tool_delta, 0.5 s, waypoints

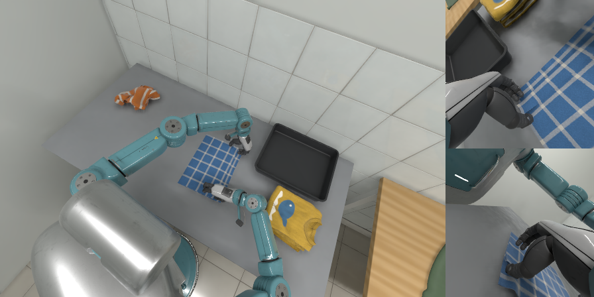R 12 880 249, -40 89 20, -80 -45 41, 45, tips 15 15 124, 21 75 125, 4 75 125. L 129 879 480, -40 89 20, -80 -45 40, 43, tips 15 -18 124, 21 -76 125, 4 -75 125. Base. Camera 1692, 6 88 47, 100 -7 0

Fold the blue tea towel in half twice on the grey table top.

R500501498501500500497t500503500i500501500m500500500 L500501498502500500501t500501500i500500500m500500500 B500500500
